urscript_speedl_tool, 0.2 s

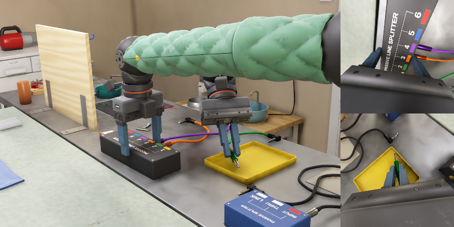R 123 383 885, 8 77 -64, -99 0 -13, 11. L -82 379 934, 0 100 0, 77 0 64, 80. Camera 1286, -1 31 95, 100 4 0

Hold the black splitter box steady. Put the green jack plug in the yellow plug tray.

speedl(in_tool([-0.029, -0.013, 0.045, 0.28, -0.05, -0.28]), a=5) # right
rq_move(255) # right
speedl(in_tool([0.000, 0.000, 0.000, 0.00, 0.00, 0.00]), a=5) # left
rq_move(93) # left
